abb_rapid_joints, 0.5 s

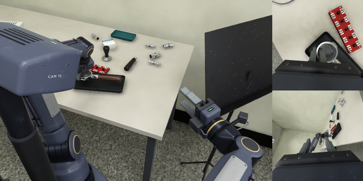R joints 4 4 12 101 73 71 156, 406 -24 292, 9 100 0, 21 -2 -98, 50. L joints 55 -6 18 103 -36 62 68, 281 533 52, -3 36 -93, 100 5 -1, 9. Torso joints 287. Base. Camera -17 -347 761, 45 60 -66, 83 -56 4
T_ROB_R: MoveAbsJ [3.9,4.4,12.4,101.0,72.7,71.5,155.5], vmax, fine, tool0;
T_ROB_R: g_MoveTo 49.9;
T_ROB_L: MoveAbsJ [55.2,-6.0,18.2,103.4,-36.2,61.7,68.3], vmax, fine, tool0;
T_ROB_L: g_MoveTo 9.2;
Set_torso [286.9];
Set_base [0.0,0.0,0.0];

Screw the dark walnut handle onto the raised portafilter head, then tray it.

T_ROB_L: MoveAbsJ [55.3,-5.2,17.9,104.7,-36.6,59.7,69.5], vmax, fine, tool0;
T_ROB_L: g_MoveTo 0.0;
